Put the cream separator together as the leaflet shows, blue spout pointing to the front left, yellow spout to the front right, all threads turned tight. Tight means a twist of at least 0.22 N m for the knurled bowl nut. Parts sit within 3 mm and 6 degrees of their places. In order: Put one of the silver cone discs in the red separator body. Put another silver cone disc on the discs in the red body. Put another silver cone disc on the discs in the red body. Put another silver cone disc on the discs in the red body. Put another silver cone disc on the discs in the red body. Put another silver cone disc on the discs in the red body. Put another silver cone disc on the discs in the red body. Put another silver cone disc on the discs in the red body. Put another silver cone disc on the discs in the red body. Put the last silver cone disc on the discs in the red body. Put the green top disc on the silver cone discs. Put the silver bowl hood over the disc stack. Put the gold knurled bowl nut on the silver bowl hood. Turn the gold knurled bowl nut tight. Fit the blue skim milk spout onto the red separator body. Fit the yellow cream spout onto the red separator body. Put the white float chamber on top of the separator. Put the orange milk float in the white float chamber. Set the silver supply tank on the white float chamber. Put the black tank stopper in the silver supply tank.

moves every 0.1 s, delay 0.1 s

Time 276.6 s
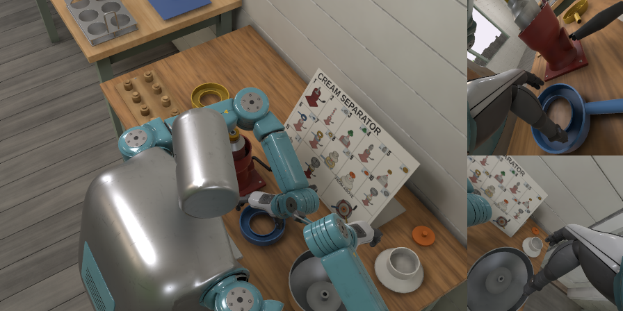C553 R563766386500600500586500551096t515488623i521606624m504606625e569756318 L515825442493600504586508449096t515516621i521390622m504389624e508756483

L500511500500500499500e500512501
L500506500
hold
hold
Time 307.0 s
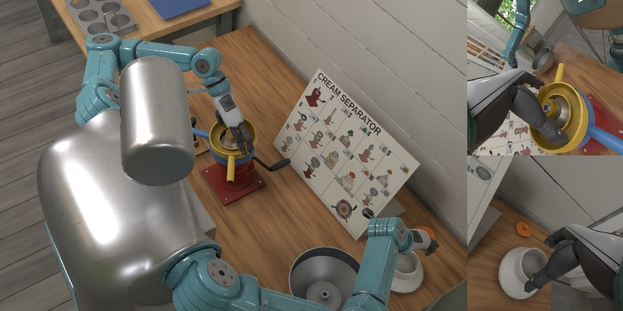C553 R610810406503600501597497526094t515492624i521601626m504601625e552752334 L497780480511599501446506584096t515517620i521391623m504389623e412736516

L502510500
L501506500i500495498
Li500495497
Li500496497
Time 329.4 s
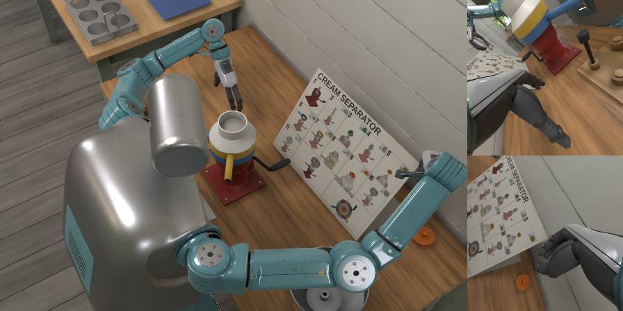C553 R618772434500600501539499592017t516530623i521561625m504563625e561758373 L491808545501600500451500587096t517523619i522393624m504390625e421786547

R519550498500505499500m500502501
R514553498500504499500
R512553498500503499500e498522495
R511553498500503499500
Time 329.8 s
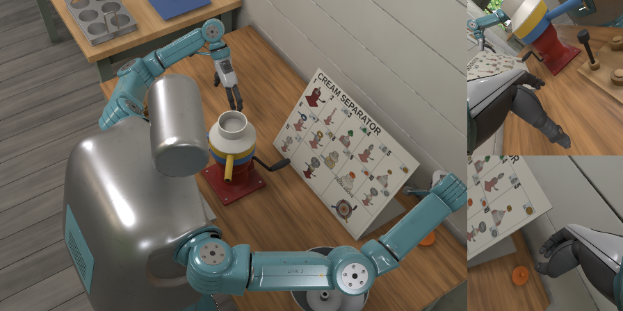C553 R626793432500600501546499589021t515529624i521565625m504565625e560767372 L491808545501600500451500587096t517523619i522393624m504390625e421786547

R511551498500503500500
R510549498501503500500
R508541499501503499500
R507531498500502499500
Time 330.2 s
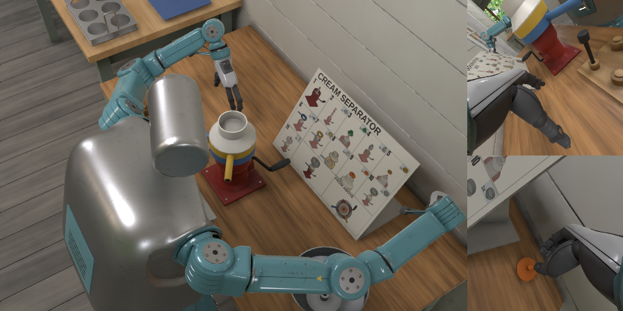C553 R630814432500600502549498587022t515528624i521565625m504565625e559775374 L491808545501600500451500587096t517523619i522393624m504390625e421786547

R504518499
hold
hold
hold
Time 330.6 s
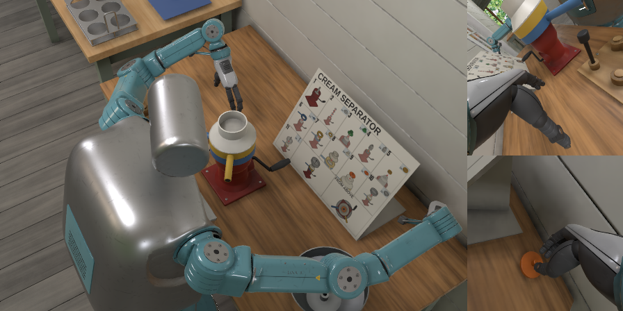C553 R632820431501600502550498586022t515528624i521565625m504565625e558776376 L491808545501600500451500587096t517523619i522393624m504390625e421786547

hold
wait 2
R501500499
hold
hold
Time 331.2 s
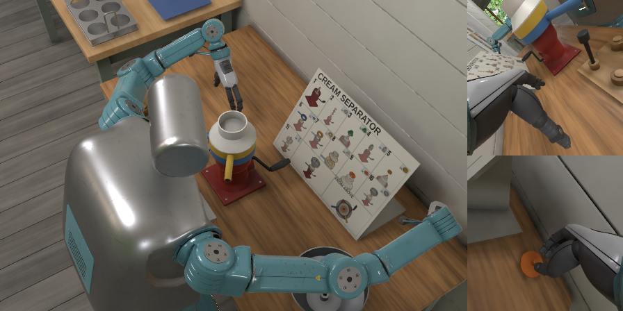C553 R632820431501600501550498586022t515528624i521565625m504565625e558776376 L491808545501600500451500587096t517523619i522393624m504390625e421786547

R500501500
R500508501500501500500
R500515502
R500516502
R499512501
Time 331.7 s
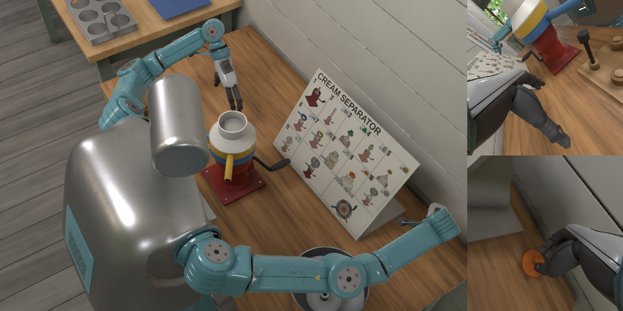C553 R632824431501600501551498586022t515528624i521565625m504565625e558778377 L491808545501600500451500587096t517523619i522393624m504390625e421786547

R499507500
hold
hold
hold
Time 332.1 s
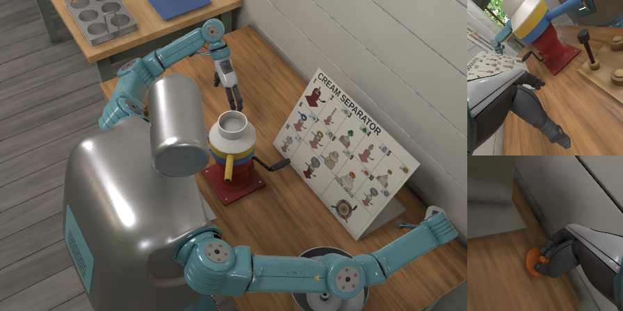C553 R632827432501600501551498586022t515528624i521565625m504565625e558779377 L491808545501600500451500587096t517523619i522393624m504390625e421786547

Rt500505500i500496500m500495500
hold
Ri500496500m500494500
Rt500504500i500496500m500494500
Rt500504500i500496500m500494499
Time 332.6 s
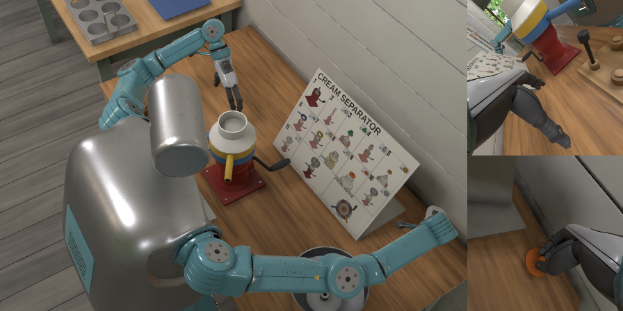C553 R632827432501600501551498586011t515533624i521560625m504558626e558779377 L491808545501600500451500587096t517523619i522393624m504390625e421786547

Rt500504500i500495500m500494499
Rt500499500i500495500m500499499
Ri500495500
Rt500505499i500499499m500498499
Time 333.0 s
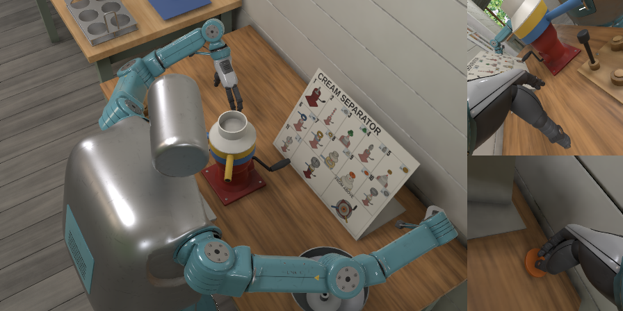C553 R632827432501600501551498586008t515532625i521555626m504556625e558779377 L491808545501600500451500587096t517523619i522393624m504390625e421786547

Rt501511497i500498498m500496499
Rt501513497i499497498
Rt501511497i499495498m501495498
R500494500t500509497
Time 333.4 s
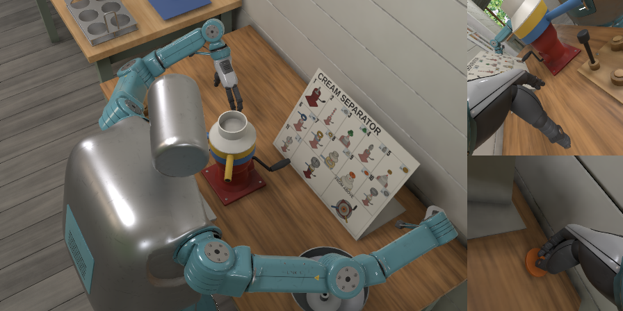C553 R632827432501600501551498586005t516536624i521556625m504556626e558779377 L491808545501600500451500587096t517523619i522393624m504390625e421786547

R500483501
R498469501
R495458502
R493451502500499500500
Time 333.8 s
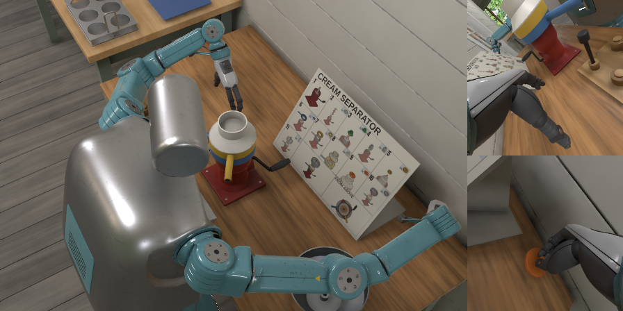C553 R631812432501600501551498586005t516536624i521556625m504556626e559775374 L491808545501600500451500587096t517523619i522393624m504390625e421786547

R492446503
R491444504500499501500
R490444504500499501500e504472500
R490444504
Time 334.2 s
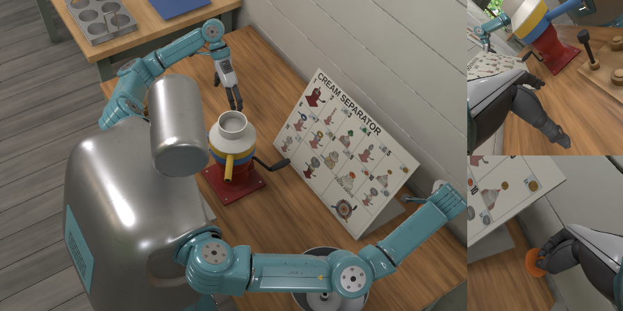C553 R627789434501600501550498587005t516536624i521556625m504556626e560766373 L491808545500600500451500587096t517523619i522393624m504390625e421786547

R491444503500499500500
R490444505500498500500
R488445505
R481451507500498500500
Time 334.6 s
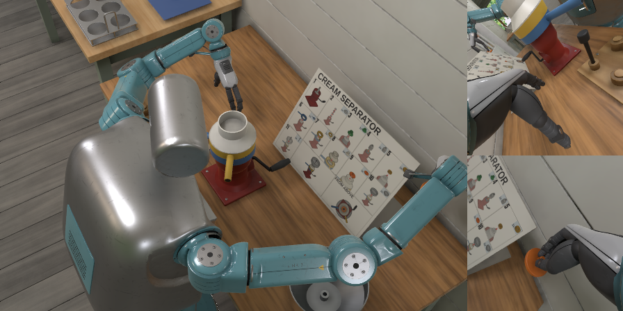C553 R622766436501600502548498588005t516536624i521556625m504556626e561753377 L491808545501600500451500587096t517523619i522393624m504390625e421786547

R470460511500497500500
R459473516500495500500
R452487518500494501500e500507489
R448497519500494501500t499511497i500494498m500494497
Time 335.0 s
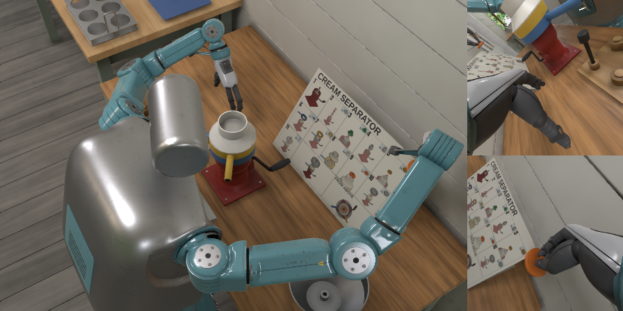C553 R607756441501600502543498590005t516536624i521556625m504556626e560751375 L491808545501600500451500587096t517523619i522393624m504390625e421786547

R447500520500494501500t499512496i500493498m500493497
R447500521500494501500t500513496
R447501521500494501500
R446500520500494501500
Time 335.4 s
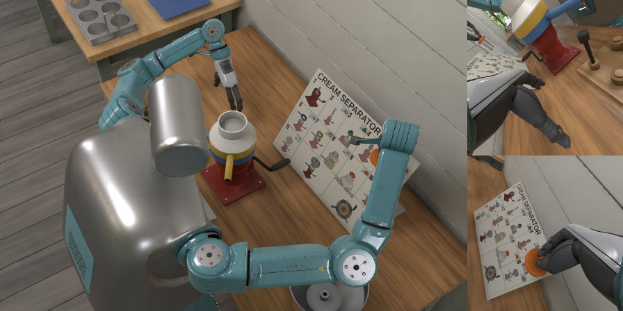C553 R582756451501600501534498594004t516536624i521555625m504556626e561755375 L491808545500600500451500587096t517523619i522393624m504390625e421786547

R446500520500494501500
R447500520500493501500
R447500520500493501500
R447499520500494501500
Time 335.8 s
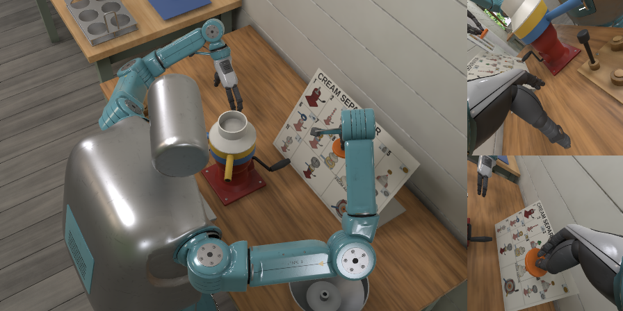C553 R559756459501600501525498597004t516536624i521555625m504556626e560756381 L491808545500600500451500587096t517523619i522393624m504390625e421786547

R447499521500494501500
R447499521500494501500
R447499520501494500500e494492525
R447499520501494500500
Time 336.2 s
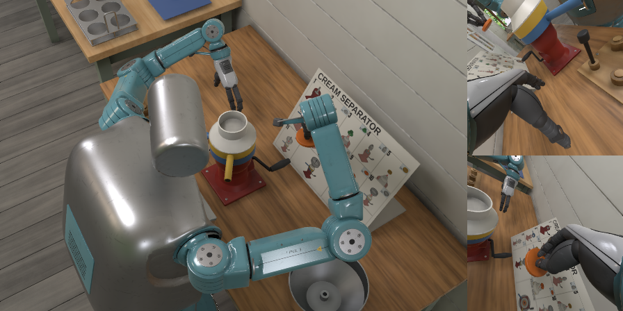C553 R537755468501600502517498599004t516536624i521555625m504556626e558754391 L491808545500600500451500587096t517523619i522393624m504390625e421786547

R447499520500494501500
R447500520500494501500e489485528
R447500520500494500500e488473521
R448499519500494500500e487471519
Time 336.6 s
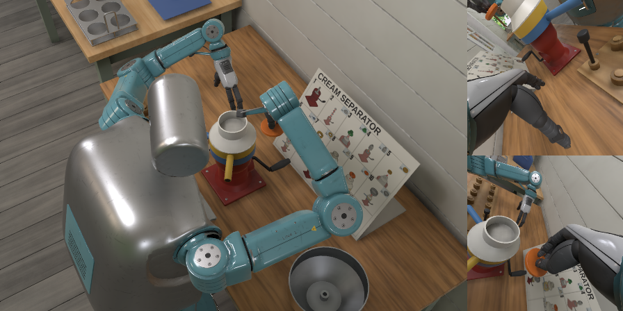C553 R517755475500600502509498600004t516536624i521555625m504556626e554746403 L491808545500600500451500587096t517523619i522393624m504390625e421786547

R450499519500494501500e483478525
R457500517500495501500
R468499512501496501500t499510497i499495498
R480499507t499508497i499496498m500494497
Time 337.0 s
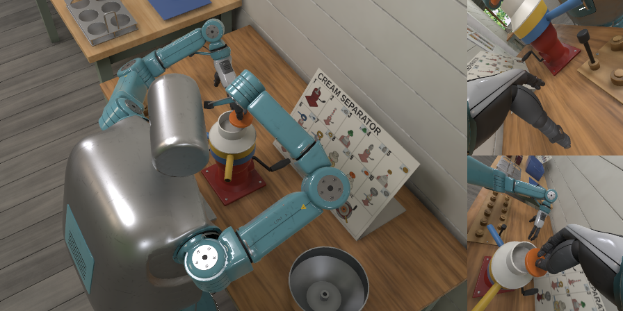C553 R498755482500600502502498600005t515536624i521555625m504556626e547739413 L491808545500600500451500587096t517523619i522393624m504390625e421786547

R492500503
hold
Ri500497499m501495498
hold
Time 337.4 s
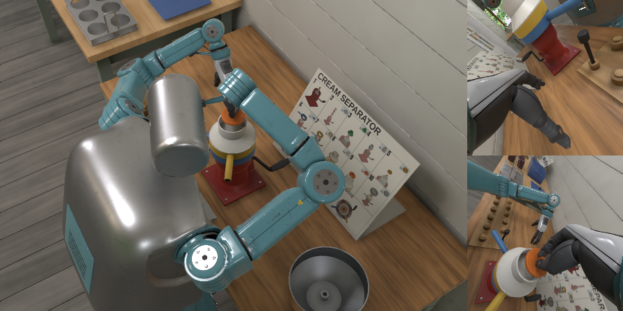C553 R496755483499600502502498600005t515535624i521555625m503556625e546739414 L491808545501600500451500587096t517523619i522393624m504390625e421786547

R499504500500500499500
R498511500500500497500
R497515500500500496500
R498516500
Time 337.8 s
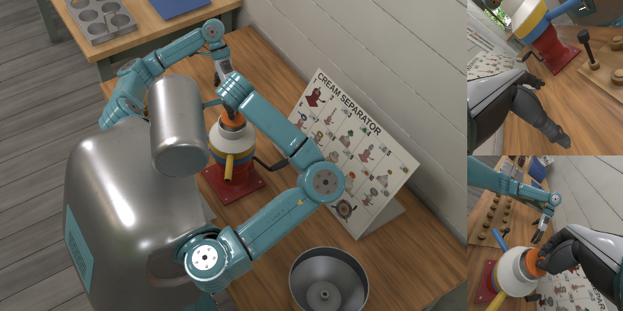C553 R496759483503600502502498600005t515535624i521555625m504556626e546740414 L491808545501600500451500587096t517523619i522393624m504390625e421786547

R499515500
R500514500
R500512500
R500511500
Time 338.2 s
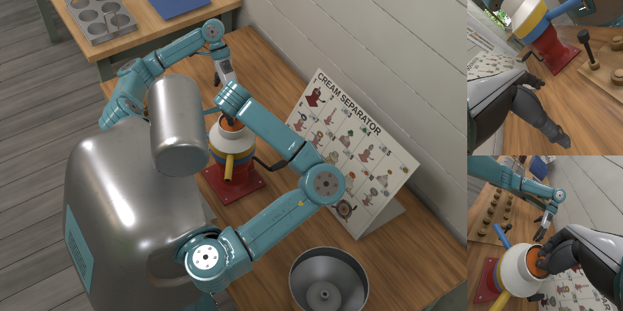C553 R496764483503600502502498600005t515535624i521555625m504556626e547744414 L491808545501600500451500587096t517523619i522393624m504390625e421786547

R500508500
hold
hold
hold
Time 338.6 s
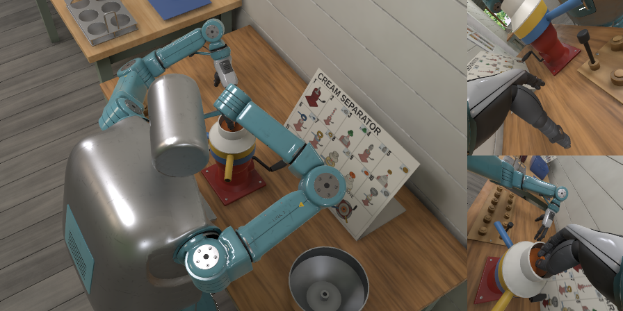C553 R496766483503600502502498600005t515535624i521555625m504556626e547745414 L491808545501600500451500587096t517523619i522393624m504390625e421786547

Rt499504499i500498500m500497499
Rt500499500i500499500m500499500
Ri500501500m500501500
Rt500499500i500502500m500502500
Rt500499500i500503500m500503500
